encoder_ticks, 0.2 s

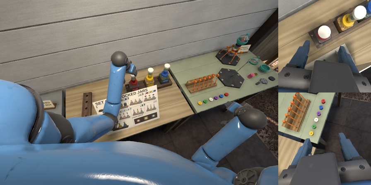R joints 30 -1 138 0 -94 1, 447 -428 317, 58 -34 -74, -52 -86 -1, 68. L joints -2 17 119 2 -110 -3, 564 192 306, 43 -5 -90, -11 -99 0, 70. Torso joints 828. Base. Camera 95 16 887, 49 12 -86, 24 -97 0
2390,2034,3615,2047,973,2062,68,2026,2238,3403,2071,797,2008,70,828,0,0,2048

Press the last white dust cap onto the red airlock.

done
